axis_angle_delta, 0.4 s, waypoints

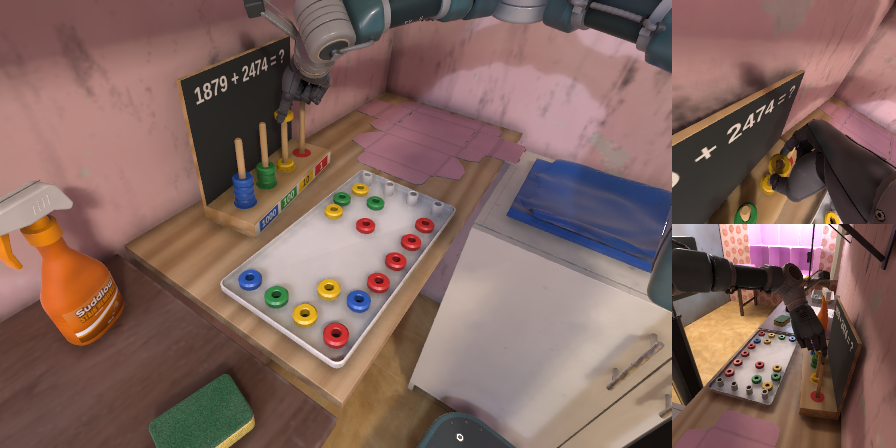R 676 -19 159, 31 20 -93, 55 -84 0, 18, tips 15 24 124, 15 68 125, 6 45 63, -10 42 56, -22 42 51. Camera 170 425 457, 48 -59 -65, -74 -67 6

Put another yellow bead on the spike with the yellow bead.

position: 0.1 -0.1 -7.1; rotation: 0.83 -0.55 -0.11 0.1; gripper: 0.2; thumb: 0.1 1.2 -0.3; index: 0.1 -1.1 -0.2; middle: 0.0 0.0 0.0; ring: 0.0 -0.1 0.1; little: 0.0 0.0 0.0
